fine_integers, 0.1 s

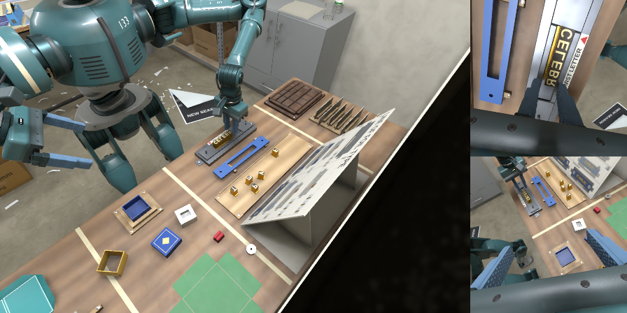R 364 -221 1140, 24 70 -67, 94 -33 0, 110. L 391 206 910, 0 -1 -100, -100 -4 0, 26. Base. Camera 855 -267 1534, -44 47 -76, 73 69 0
36394,-22122,113975,-20480,-14542,-9007,11000,39068,20632,91034,22650,-21739,91,2607,0,0,0

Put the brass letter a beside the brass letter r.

36410,-22127,113935,-20481,-14542,-9006,11000,40595,20121,91900,25438,-18403,85,2607,-19,-6,0
